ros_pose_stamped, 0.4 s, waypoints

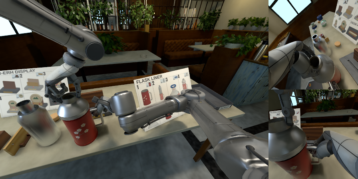R 534 76 142, 7 64 -77, 100 -10 0, 0, tips 19 53 132, 26 58 137, 6 44 130, -11 46 60. L 526 152 269, 0 -1 -100, 16 -99 1, 47, tips 13 -18 134, 26 -82 135, 7 -81 135, -11 -47 60. Base. Camera 142 -23 520, 81 -21 -55, -25 -97 0
right_pose: {position: {x: 0.5343, y: 0.0763, z: 0.1417}, orientation: {x: -0.696, y: -0.631, z: -0.255, w: 0.228}}
right_gripper: {position: 0.0000}
right_thumb: {thumb_x: 0.0192, thumb_y: 0.0534, thumb_z: 0.1317}
right_index: {index_x: 0.0264, index_y: 0.0583, index_z: 0.1369}
right_middle: {middle_x: 0.0057, middle_y: 0.0440, middle_z: 0.1296}
right_ring: {ring_x: -0.0111, ring_y: 0.0464, ring_z: 0.0603}
left_pose: {position: {x: 0.5257, y: 0.1517, z: 0.2695}, orientation: {x: 0.997, y: 0.080, z: -0.001, w: 0.003}}
left_gripper: {position: 0.0473}
left_thumb: {thumb_x: 0.0133, thumb_y: -0.0184, thumb_z: 0.1339}
left_index: {index_x: 0.0257, index_y: -0.0825, index_z: 0.1353}
left_middle: {middle_x: 0.0068, middle_y: -0.0812, middle_z: 0.1353}
left_ring: {ring_x: -0.0107, ring_y: -0.0469, ring_z: 0.0602}
base: {forward: 0.0000, left: 0.0000, turn_left: 0.000}

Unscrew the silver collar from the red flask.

right_pose: {position: {x: 0.5339, y: 0.0757, z: 0.1431}, orientation: {x: -0.697, y: -0.631, z: -0.253, w: 0.228}}
right_thumb: {thumb_x: 0.0312, thumb_y: 0.0794, thumb_z: 0.1170}
right_index: {index_x: 0.0199, index_y: 0.0334, index_z: 0.1256}
right_middle: {middle_x: 0.0050, middle_y: 0.0368, middle_z: 0.1249}
right_ring: {ring_x: -0.0111, ring_y: 0.0464, ring_z: 0.0610}
left_pose: {position: {x: 0.5243, y: 0.1516, z: 0.2742}, orientation: {x: 0.997, y: 0.079, z: -0.003, w: 0.000}}
left_gripper: {position: 0.0326}
left_thumb: {thumb_x: 0.0143, thumb_y: -0.0513, thumb_z: 0.1249}
left_index: {index_x: 0.0238, index_y: -0.0650, index_z: 0.1323}
left_middle: {middle_x: 0.0059, middle_y: -0.0646, middle_z: 0.1302}
left_ring: {ring_x: -0.0107, ring_y: -0.0463, ring_z: 0.0605}
base: {forward: 0.0000, left: -0.0001, turn_left: 0.000}
